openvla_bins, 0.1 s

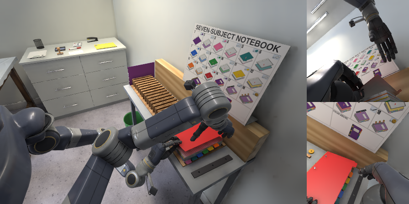R 188 113 541, -17 70 69, 90 -18 41, 96, tips 15 -12 123, 21 106 124, 4 106 125, -13 107 122, -28 104 102. L 107 175 653, 89 -27 35, 8 88 47, 0, tips 15 -41 124, 21 -52 125, 4 -51 125, -12 -51 122, -27 -49 109. Base. Camera 594, -1 -80 -60

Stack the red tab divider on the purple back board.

128 128 128 128 128 128 255 128 128 128 128 128 128 128 128 128 128 128 128 128 128 128 128 128 128 122 124 135 0 128 129 129 128 127 128 128 127 128 128 128 128 128 128 128 128 128 128
